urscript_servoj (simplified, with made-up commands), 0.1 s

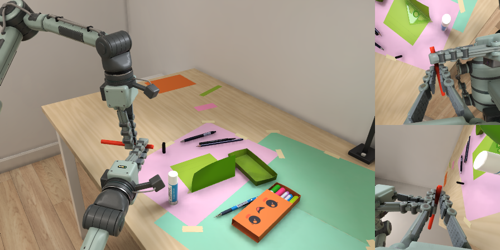R joints 58 1 -72 97 -113 19 -98, 423 367 133, 2 100 0, 0 0 -100, 11. L joints 11 121 3 120 122 -84 27, 390 375 147, 7 0 -100, 0 -100 0, 10. Torso joints 207. Camera 631 -272 589, -13 85 -51, 99 15 1
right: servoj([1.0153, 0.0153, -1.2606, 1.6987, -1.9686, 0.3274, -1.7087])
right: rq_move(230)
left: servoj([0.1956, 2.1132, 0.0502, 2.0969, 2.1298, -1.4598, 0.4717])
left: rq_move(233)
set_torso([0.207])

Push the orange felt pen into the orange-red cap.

right: servoj([1.0231, 0.0148, -1.2725, 1.7083, -1.9430, 0.3205, -1.7220])
right: rq_move(255)
left: servoj([0.2681, 2.1078, -0.0012, 2.1285, 2.1227, -1.4561, 0.4749])
left: rq_move(255)
